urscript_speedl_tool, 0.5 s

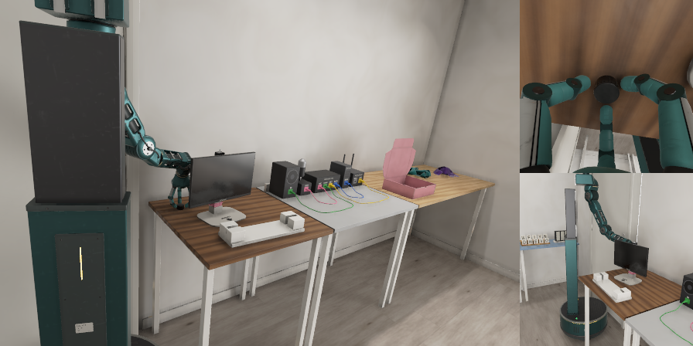R -322 601 1443, 0 100 -1, 35 -1 -94, 44, tips 0 -32 152, 26 15 151, -26 15 151. Base. Camera 1408, 3 27 96, 99 -11 0

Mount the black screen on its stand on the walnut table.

speedl(in_tool([0.002, 0.000, 0.012, 0.00, 0.00, 0.00]), a=5)
rq_move(198)
set_thumb([0.000, 0.006, -0.001])
set_index([-0.007, -0.005, -0.001])
set_middle([0.009, -0.005, -0.001])
set_base([0.000, 0.000, 0.000])
